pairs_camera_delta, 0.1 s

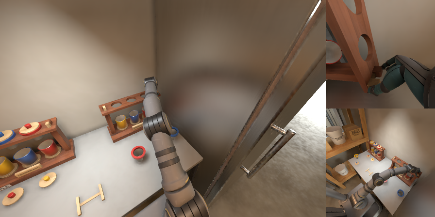R -58 -124 892, 41 37 83, -55 -63 55, 39, tips 12 5 105, 12 74 107, 5 38 53. Base. Camera 710, 0 -78 -62

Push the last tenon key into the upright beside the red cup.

position x=+0 y=+2 z=+2 rotation rx=-2.0 ry=+0.9 rz=-1.2 grip=-3 thumb thumb_x=+0 thumb_y=-1 thumb_z=+0 index index_x=+0 index_y=+1 index_z=+0 middle middle_x=+0 middle_y=+0 middle_z=+0 | base forward=+0 left=+0 turn_left=+0.0
